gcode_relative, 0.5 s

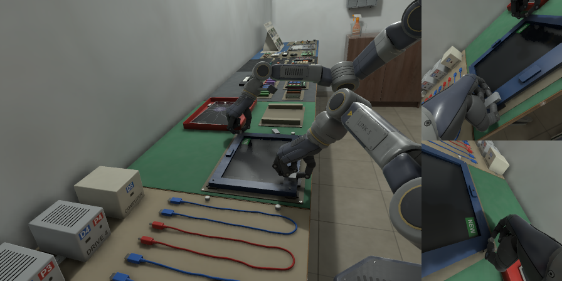R 614 -160 15, 0 0 -100, 71 71 0, 2, tips 18 34 106, 18 58 108, 7 44 67, -10 41 60, -21 40 54. L 402 109 16, 0 0 -100, -100 2 0, 7, tips 18 -31 107, 18 -62 108, 6 -44 63, -10 -42 56, -22 -41 51. Base. Camera 357 760 444, 34 -84 -42, -94 -33 -10

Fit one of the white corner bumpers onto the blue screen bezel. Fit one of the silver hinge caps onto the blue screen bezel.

T1 G91 G1 X0.0 Y0.0 Z-2.2 A0.0 B0.0 C0.0 S0.0
T1 M100 (thumb) -0.2 -1.2 0.2
T2 G91 G1 X-0.6 Y0.0 Z-2.5 A0.0 B0.0 C0.0 S0.0
T2 M100 (index) -0.5 -1.5 0.8
